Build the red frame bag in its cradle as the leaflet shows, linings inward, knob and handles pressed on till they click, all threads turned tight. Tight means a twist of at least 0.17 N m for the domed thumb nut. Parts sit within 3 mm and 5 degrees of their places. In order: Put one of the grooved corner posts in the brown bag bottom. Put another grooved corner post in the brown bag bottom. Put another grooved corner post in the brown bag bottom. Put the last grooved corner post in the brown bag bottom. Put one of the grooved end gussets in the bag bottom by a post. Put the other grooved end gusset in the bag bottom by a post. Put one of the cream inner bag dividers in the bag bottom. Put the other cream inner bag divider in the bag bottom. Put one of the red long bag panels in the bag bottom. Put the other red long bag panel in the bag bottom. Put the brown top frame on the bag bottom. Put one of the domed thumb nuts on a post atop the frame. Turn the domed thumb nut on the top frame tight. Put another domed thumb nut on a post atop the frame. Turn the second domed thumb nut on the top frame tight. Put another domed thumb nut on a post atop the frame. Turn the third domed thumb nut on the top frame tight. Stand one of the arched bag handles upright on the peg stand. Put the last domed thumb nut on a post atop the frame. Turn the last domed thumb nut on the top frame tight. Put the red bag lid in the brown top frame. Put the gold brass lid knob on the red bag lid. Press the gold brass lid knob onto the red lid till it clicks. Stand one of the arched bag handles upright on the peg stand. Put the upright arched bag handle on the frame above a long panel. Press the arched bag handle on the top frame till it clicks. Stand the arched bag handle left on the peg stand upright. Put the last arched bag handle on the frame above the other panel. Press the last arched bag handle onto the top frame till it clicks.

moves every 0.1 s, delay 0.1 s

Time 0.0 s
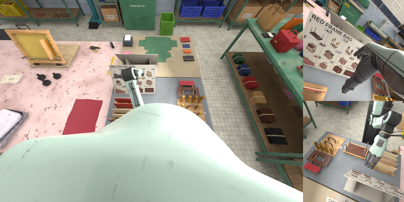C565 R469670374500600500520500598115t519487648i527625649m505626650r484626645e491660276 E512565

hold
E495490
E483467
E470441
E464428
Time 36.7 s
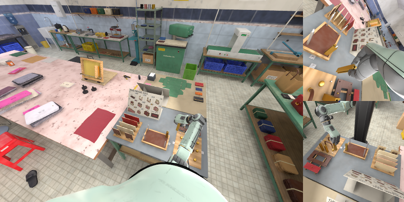C546 R559705375516597520421501562006t520538648i521573650m508553578r487549570e527661277 E523546

R455482504500523500500
R453482504500524500500r500502499
R453482504500524500500
R454482504501524500500
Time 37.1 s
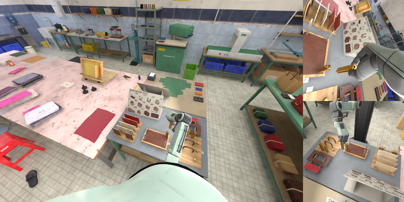C546 R540698376523597512448501585006t520538648i521573650m508554576r487551568e514666269 E523546

R455482504501524500500
R455482504500524501500
R454481504500524501500
R454482504500524500500
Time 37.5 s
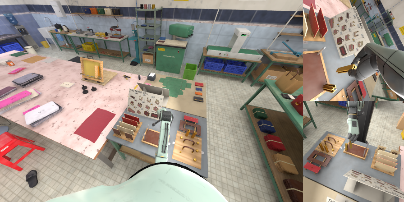C546 R520690378525597504483501598006t520538648i521573650m508554576r487552568e505667269 E523546

R453482505500524500500
R451484505500526500500
R451488505500526500500
R464501503500519500500
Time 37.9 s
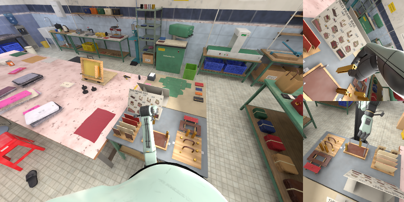C546 R498682380525597494521500598006t520538648i521573650m508554576r487552568e495663278 E523546

R482515502500510500500
R495519500
R500514499
R501508499
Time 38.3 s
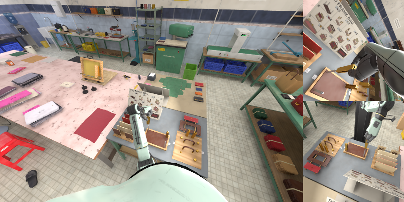C546 R491688380524597491535500594006t520538648i521573650m508554576r487552568e493663278 E523546

R500503500
hold
hold
hold
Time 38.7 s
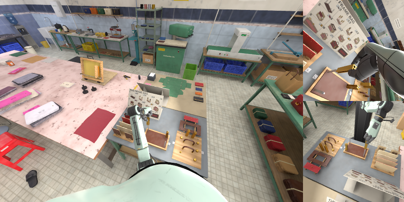C546 R491689380524597491534500594006t520538648i521573650m508554576r487552568e493663278 E523546

hold
hold
hold
R499500501499501499500
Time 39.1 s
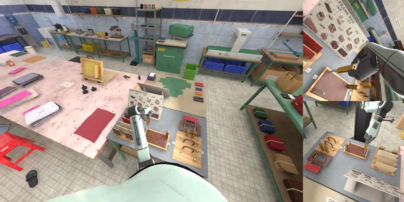C546 R491689380524597491534500594006t520538648i521573650m508554576r487552568e493663278 E523546

hold
R500500501500501498500
R500501501500502498500
R499504501
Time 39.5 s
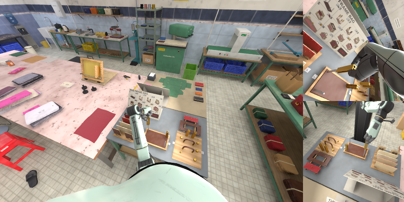C546 R491689380526596490536500593006t520538648i521573650m508554576r487552568e492663279 E523546

R500507500
R500509500
R500511500
R500512499
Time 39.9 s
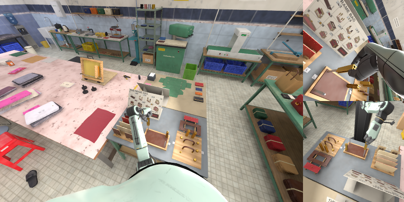C546 R491693381526596489537500593006t520538648i521573650m508554576r487552568e492663279 E523546

R500512499
R500511500
R500510500
hold
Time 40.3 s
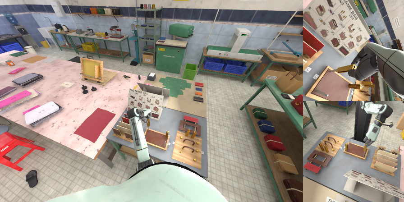C546 R491698381527596489537500593006t520538648i521573650m508554576r487552568e493663277 E523546

R500501500
hold
hold
R500509500
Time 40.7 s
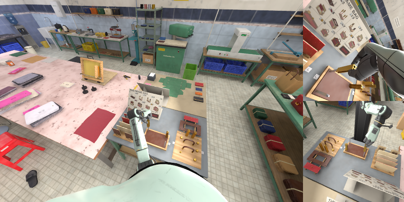C546 R490699381526596490537500593006t520538648i521573650m508554576r487552568e493663277 E523546

R500520500
R501526499
R500528500
R500530500
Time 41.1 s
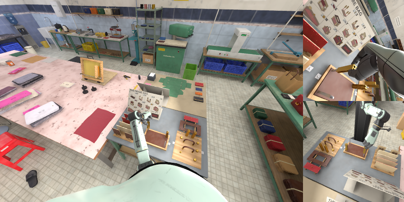C546 R491710381527596489537500593006t520538648i521573650m508554576r487552568e493664276 E523546

R500529499
R500522499
R500515499
R500511500
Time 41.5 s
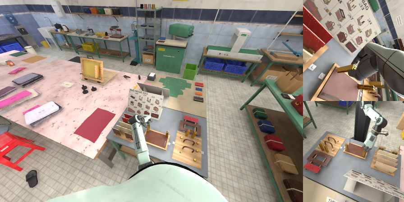C546 R491720381527596489537500593006t520538648i521573650m508554576r487552568e493664275 E523546

R500508500
hold
R500501500
hold
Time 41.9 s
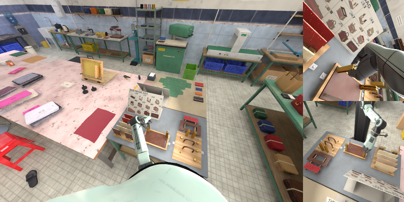C546 R491722381527596490537500593006t520538648i521573650m508554576r487552568e493664275 E523546

hold
Rt502511497i502489497
R500501500t501504499i501496499
R500500500t500499500i500501500
hold
R500499500t500499500
Rt500499500i500501500
Rt500497500i499503500
Rt500495500i499505500
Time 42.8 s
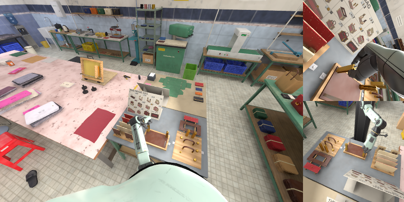C546 R491722381526596490537500593010t520536648i521576650m508554576r487552568e493664275 E523546

Rt500496500m500500501r500499501
Rt500498500m500499506r500498505
R500498500m500499505r500499506
R500490500t500496500i500504500m500499509r500499506
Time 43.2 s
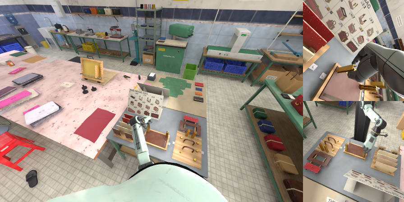C546 R491722381526596490537500593016t520532648i520580650m508553579r487550570e493664275 E523546

R501482499m500500505r500499506
R502476499m500501505r500498505
R507474499m500500503r500499504
R524477498m500500503
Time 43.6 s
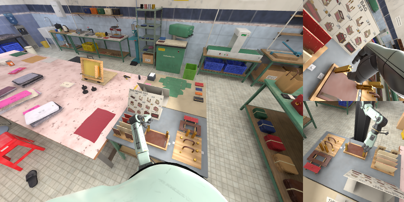C546 R491713381526596490537500593021t519528648i520584650m508553585r487549578e494665274 E523546

R542484496m500500503r500500502
R552491495
R555496494500499500500m500500502
R556499494
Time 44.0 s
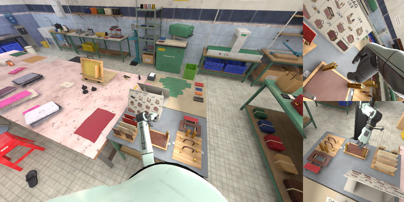C546 R510707379526596490536500593022t519528648i520584650m508553589r487549580e500666270 E523546

R556501495500500500500
R555502495
R555502495500500500500
R556502494
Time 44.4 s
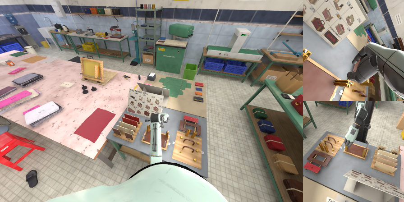C546 R535708376525596490536501593021t519528648i520584650m508552589r487549580e507667268 E523546

R556501494
R556501494
R555501495501500500500
R555502495
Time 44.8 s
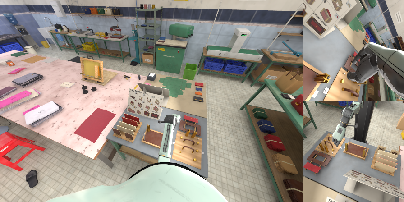C546 R559708373525596490536501593021t519528648i520584650m508552589r487549580e513666269 E523546

R555504494
R552507494500499500500
R546512495
R531517497
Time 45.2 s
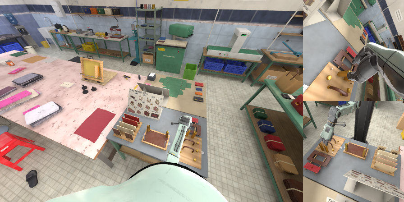C546 R583711371524597490535501594021t519528648i520584650m508552589r487549580e522664273 E523546

R515520498
R504517499
R499513500
R498507500
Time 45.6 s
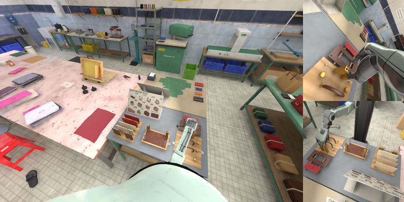C546 R590719370524597490535501594021t519528648i520584650m508552589r487549580e523663273 E523546

R499502500
hold
hold
hold
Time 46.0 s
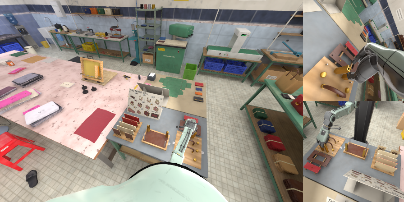C546 R589720370524596490535501594021t519528648i520584650m508552589r487549580e523663273 E523546

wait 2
R500508500t500503500i500496500
R500516501501500500500t500505500i500495500
R500517501i500495500
R500513500t500504500i500494500
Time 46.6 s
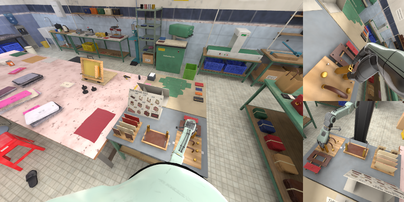C546 R589724370524597491535500594016t520531648i520581650m508552589r487549580e523663273 E523546

R500507500t500503500i501494500
Rt500503500i501494500
Rt500504500i501494500
Rt500504500i501495500
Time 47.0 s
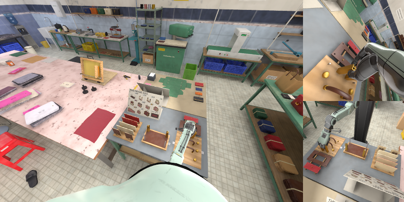C546 R589727370524597491535500594010t520535649i521574650m508552590r487549580e523663273 E523546

Rt499500500i500498500
Rt500506498i501493497m500500499r500500498
R500499499t501511497i502488496m500499496r500500496
R500492500t502516496i502486495
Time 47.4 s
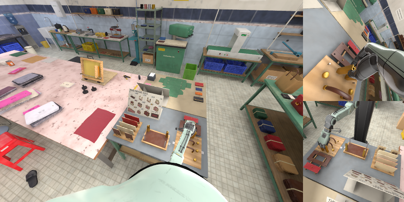C546 R589727370524597491535500594008t519535649i521572650m508553589r487549579e523663273 E523546

R500484500t502515496m500500496r500500496
R499478500t502516496i502486496m500500496r500500497
R496475501t502515496m500500496r500500497
R483472504m500500496r500500497
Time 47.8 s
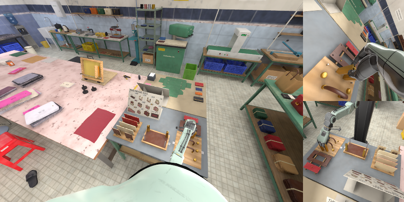C546 R589719370525597491535500594006t519537648i522572650m508552584r487549574e522664273 E523546

R468470506
R455472507i502485495m500500496r500501497
R448476508
R446479508m500500497r500501497
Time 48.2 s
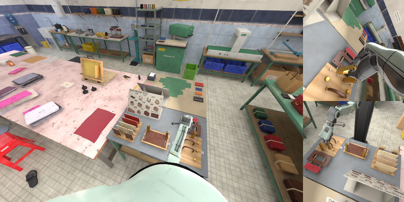C546 R573707373525597491535499594006t520537648i522572650m508552579r487549571e516665271 E523546

R445480507m500501498
R444481505m500501498r500501498
R444482502
R444482497
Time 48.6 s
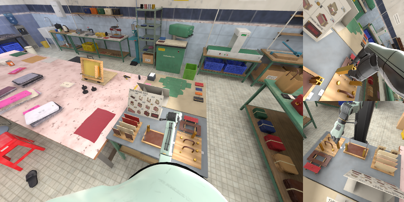C546 R549698376525596492535499594007t520537648i522572650m508553577r487550568e509666270 E523546

R443482494m500501499r500501499
R443483490
R445483487
R446483485499501500500
